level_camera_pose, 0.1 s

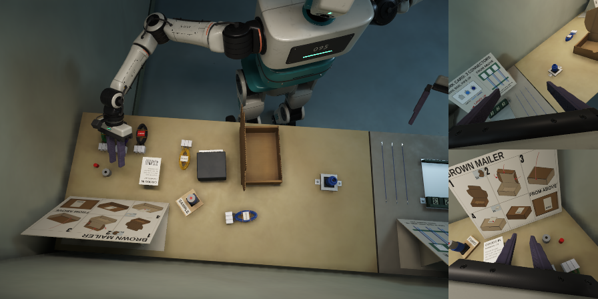R -408 1112 255, -12 71 -69, -86 28 44, 36. L 715 936 330, -24 64 -73, -83 26 50, 128. Base. Camera 1256, 1 96 26, 100 -1 0
R398778314488571431414528544036 L679734332476564427417526550128 B500500500

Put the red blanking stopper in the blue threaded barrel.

R385784319480569431412517544036
